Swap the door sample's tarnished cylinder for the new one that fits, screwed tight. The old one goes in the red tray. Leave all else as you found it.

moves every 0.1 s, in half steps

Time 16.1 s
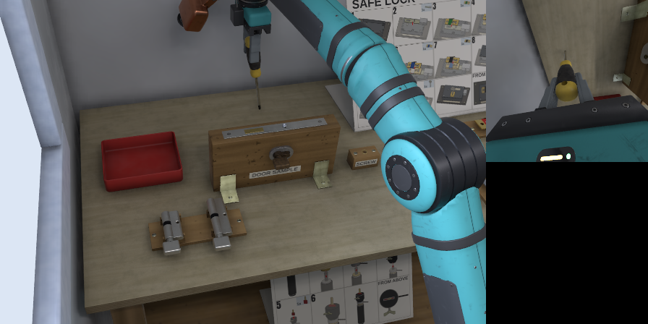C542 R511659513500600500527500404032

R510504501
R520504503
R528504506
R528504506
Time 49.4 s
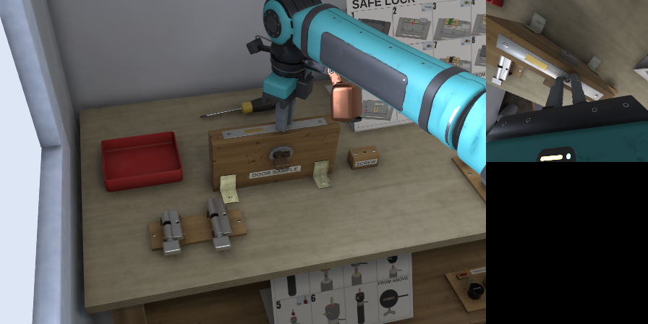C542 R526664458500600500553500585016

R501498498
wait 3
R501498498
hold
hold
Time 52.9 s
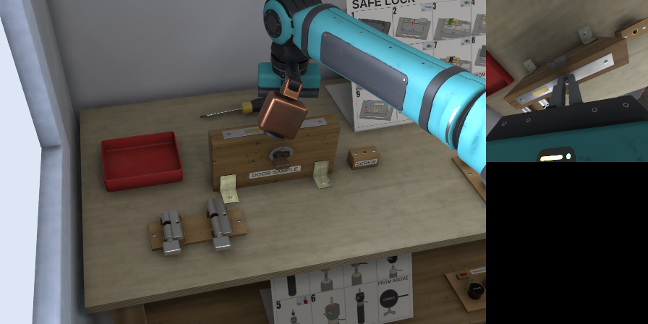C542 R526664458501600500600499496008

R499496497500588500510
R497496497501622503508
R499498497501630503500
R501498496501632503500
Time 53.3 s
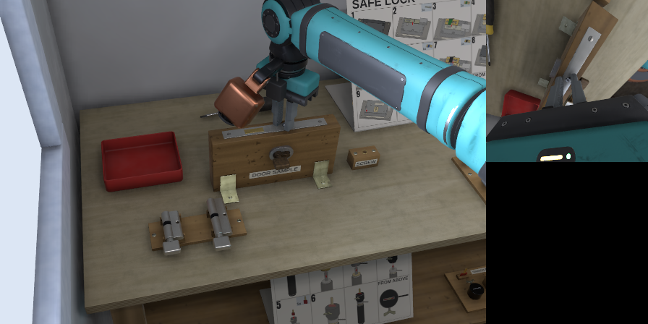C542 R525664458500600500572500431016

R503498497502630501500
R501496496502630501500
R501496498502628501500
R501496498502628501500
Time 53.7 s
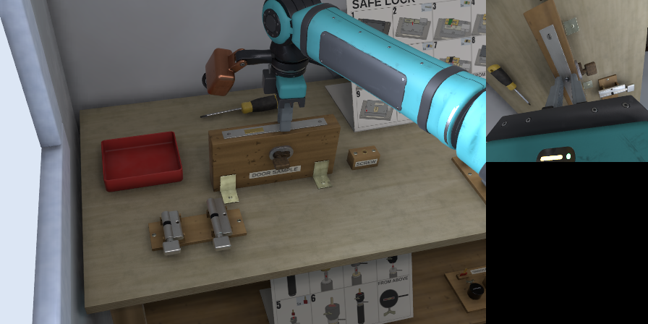C542 R525664458500600500499500400016

R501498498502628501500
R501498496502630501500
R499498496502630501500
R499498496500630500500
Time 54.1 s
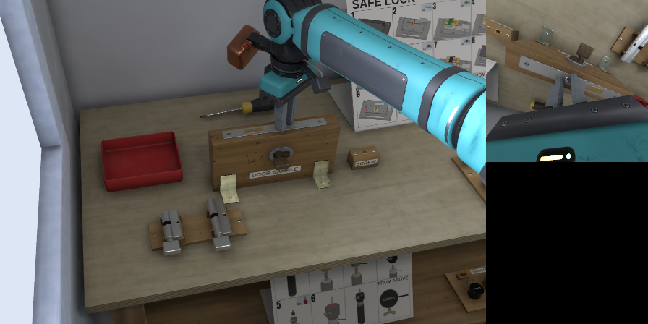C542 R526664458500600500426500432016

R499498497500628500500
R501498498500628500500
R501496498503628499500
R501496496503630499500
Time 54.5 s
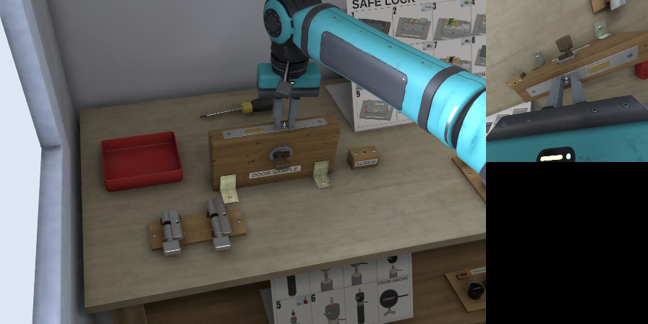C542 R526664458500600500400500506016

R501496496501630498500
R501498498500628500500
R501498498500628500500
R501498498500628500500
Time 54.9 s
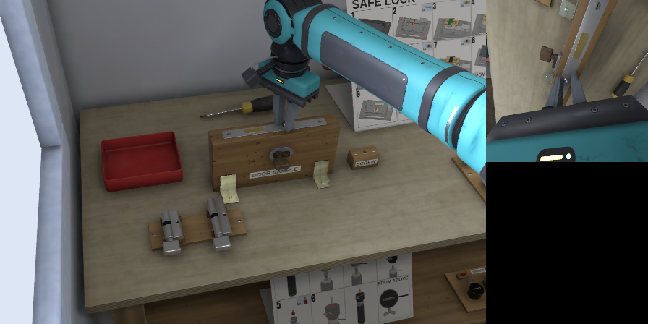C542 R526664458500600500436500577016

R501498496500630500500
R501498498500630500500
R499498497501630498500
R499498497500628500500
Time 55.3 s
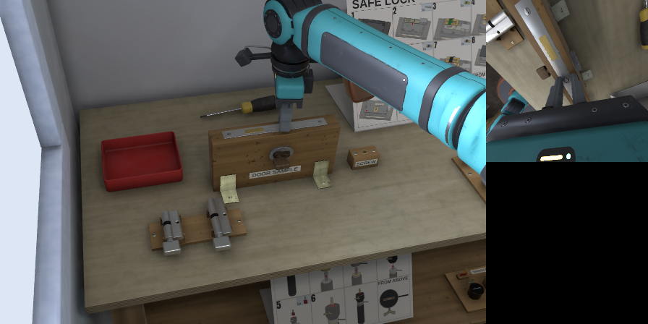C542 R525665458500600500512500599016

R499498497500614500500
R501498496500574500500
R501498498500534500500
hold
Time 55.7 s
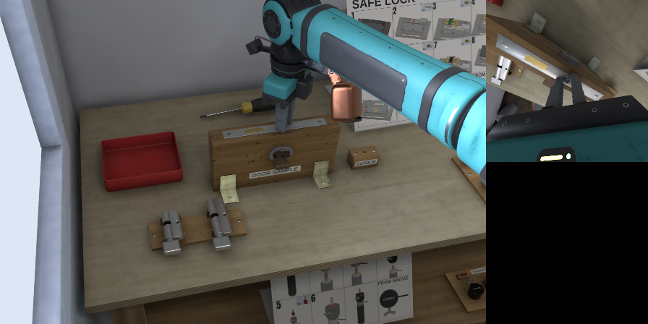C542 R525665458500600500553499585017

hold
hold
R501496496500454500484
R501496496500410500500
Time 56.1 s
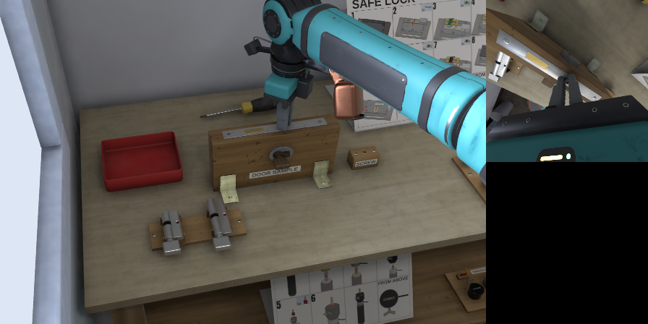C542 R525665458500600500540500592009

R501496496500378500500
R501496496500372500500
R501496498500370500500
R501496498500370500500
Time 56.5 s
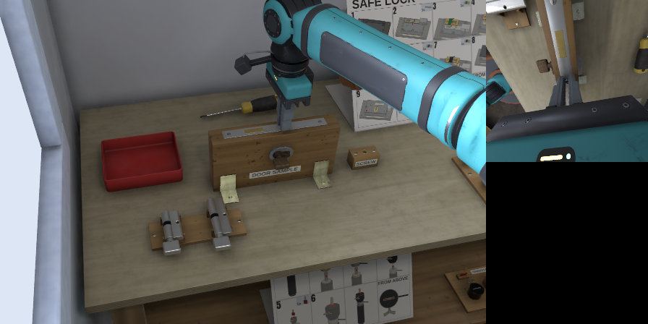C542 R525665458500600499462501592008

R501496498500370500500
R500496500502370501500
R500496500502370501500
R500496500502372501500
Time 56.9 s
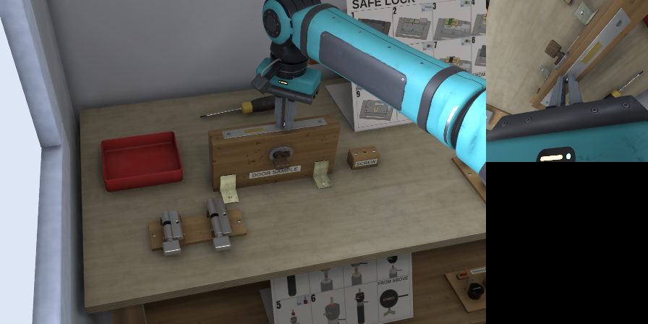C542 R526664458501600499406501535008

R500496500501372503500
R499496502501372503500
R497496501501370503500
R497496501501370503500
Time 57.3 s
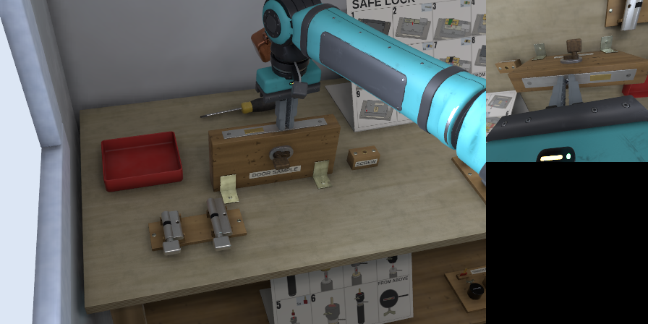C542 R526664458501600499410501457008

R497496501501370503500
R497496501501372503500
R496496501501372503500
R496496501499372502500
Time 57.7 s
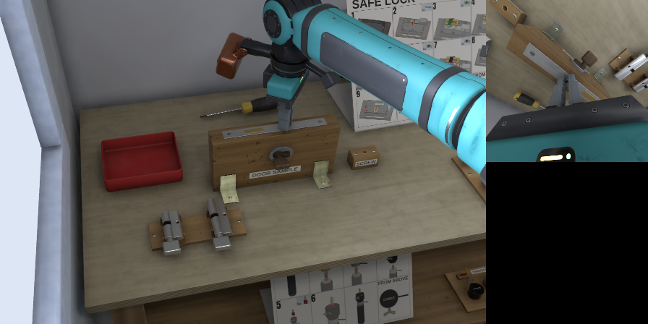C542 R526664458501600500469500405008

R496496499499370502500
R496496499499370502500
R496496499499370502500
R496496499499372502500
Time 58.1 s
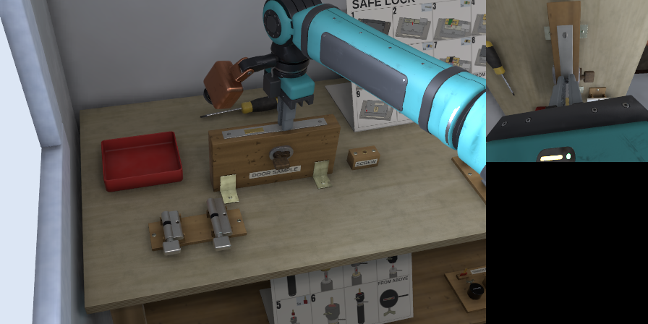C542 R526664458501600501548500412008

R497496497497372501500
R497496497497370501500
R497496497497370501500
R497496497499372502500
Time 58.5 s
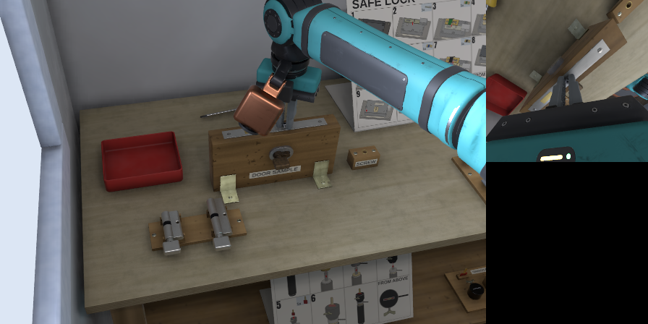C542 R526664458500600500597500475008

R497496497500428500500
R497496497500514500500
R497496497500588500510
R497496497500622500508
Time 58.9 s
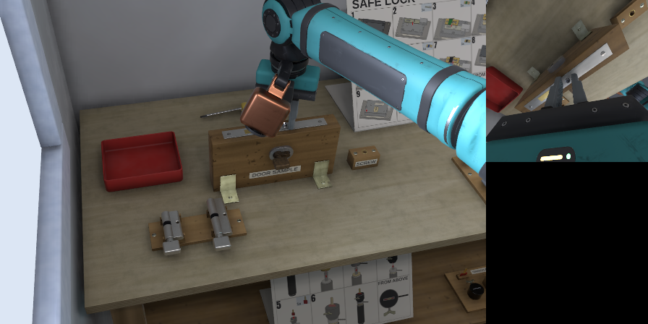C542 R525664458501600500594499465018

R499496496502630501500
R501498496502632501500
R501498496502630501500
R501498498501630503500
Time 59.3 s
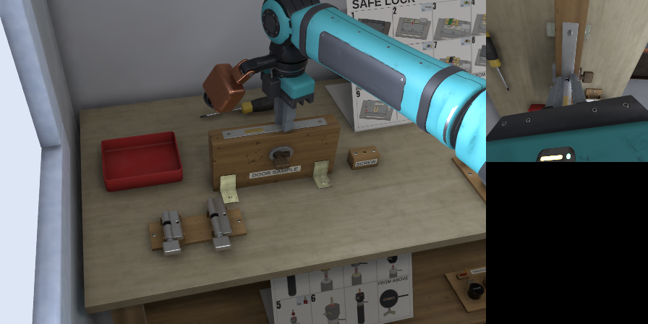C542 R525664458501600500539499408016

R501498498502628501500
R501496496502628501500
R501496496502628501500
R501498496502630501500
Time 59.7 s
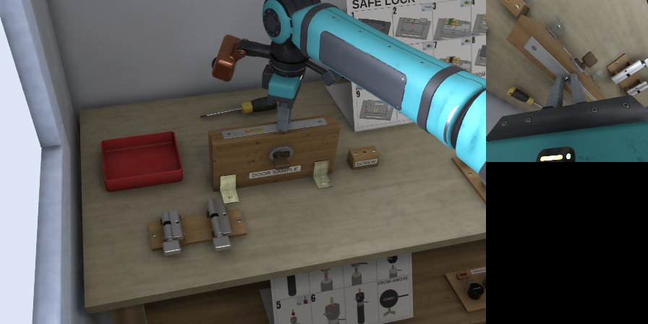C542 R525664458500600500460500408016

R501498498502630501500
R501498498502630501500
R501496498500628500500
R501496496501628498500
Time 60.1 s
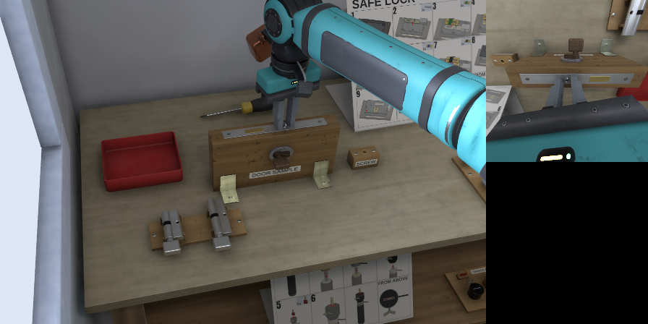C542 R526664458500600500406499466016

R499498496501628498500
R499498496503630499500
R501498498502630501500
R501496498500630500500
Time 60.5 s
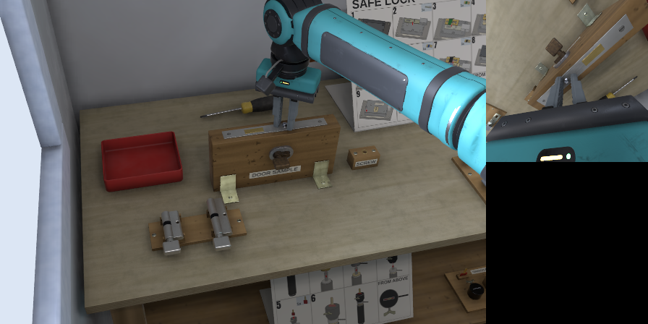C542 R526664458500600500411500546016

R501498498500628500500
R499498497501628498500
R501498496501628498500
R501498498500630500500
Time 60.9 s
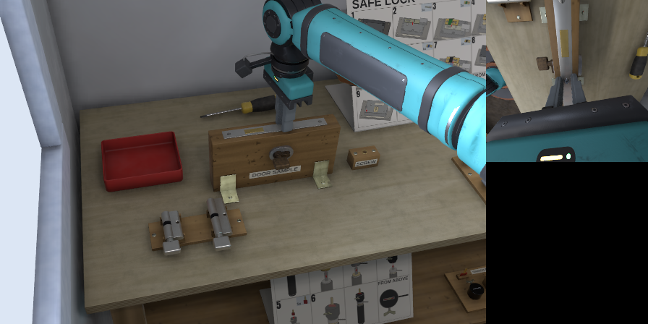C542 R526665458500600500471500596016

R501498498500630500500
R501498498500628500500
R499496497500614500500
R501498498500574500500
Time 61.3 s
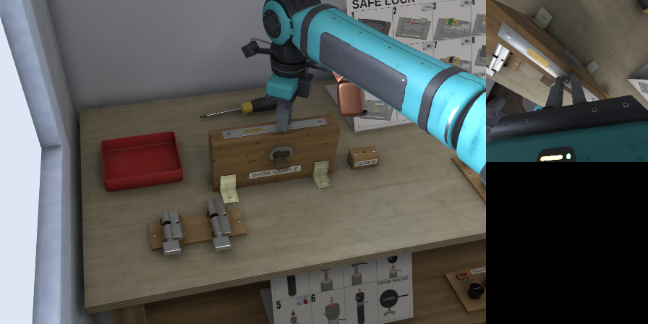C542 R525664458500600500546499589016

R501498496500534500500
R501498496
hold
hold
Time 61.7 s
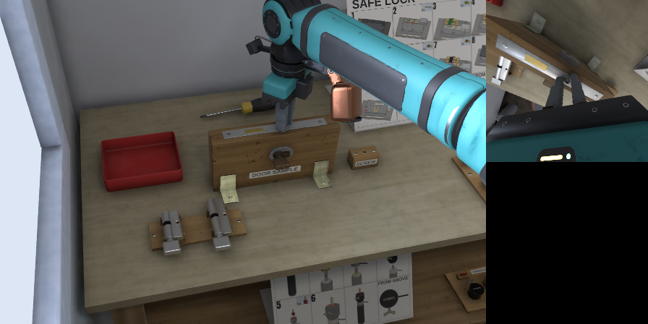C542 R526665458500600500553500585016

R501496498500454500484
R501496498500410500500
R501496498500378500500
R501498496500372500500
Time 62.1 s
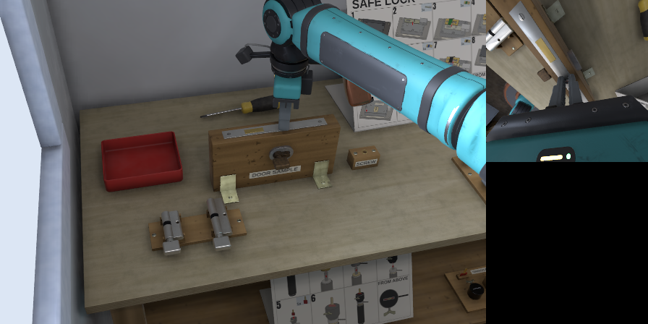C542 R525664458500600500502500600008

R501498498500370500500
R501498498500370500500
R501496498500370500500
R500496500502370501500
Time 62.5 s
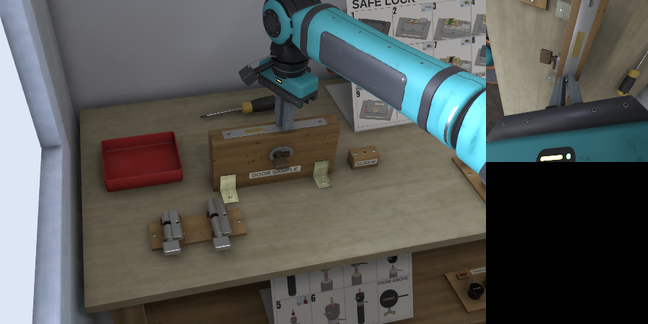C542 R526664458501600499428501570008

R500496500502370501500
R500496500502372501500
R500496500501372503500
R499496502501372503500
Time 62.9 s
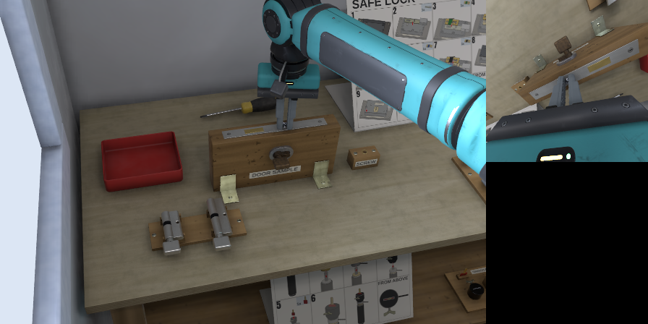C542 R526664458501600499400501496008

R497496501501370503500
R497496501501370503500
R497496501501370503500
R497496501499372502500
